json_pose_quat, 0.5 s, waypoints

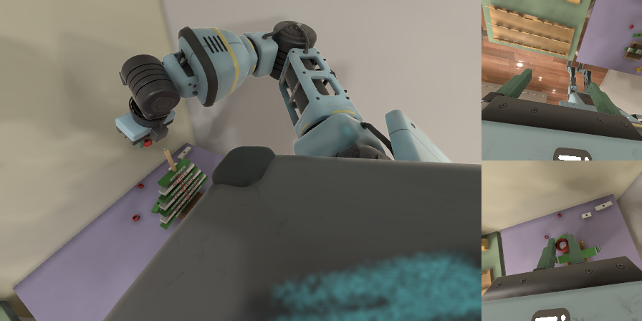R 506 -264 354, 61 -4 -79, -7 -100 0, 24. L 371 344 609, 0 0 -100, 0 -100 0, 110. Base. Head -63 45. Camera 115 -73 623, 33 -63 -71, -89 -46 0
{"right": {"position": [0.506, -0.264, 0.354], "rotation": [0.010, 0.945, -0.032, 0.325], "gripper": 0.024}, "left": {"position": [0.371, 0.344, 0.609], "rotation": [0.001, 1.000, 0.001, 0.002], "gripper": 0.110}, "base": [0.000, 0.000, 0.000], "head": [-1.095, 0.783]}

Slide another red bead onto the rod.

{"right": {"position": [0.497, -0.291, 0.344], "rotation": [0.003, 0.945, -0.011, 0.326], "gripper": 0.012}}
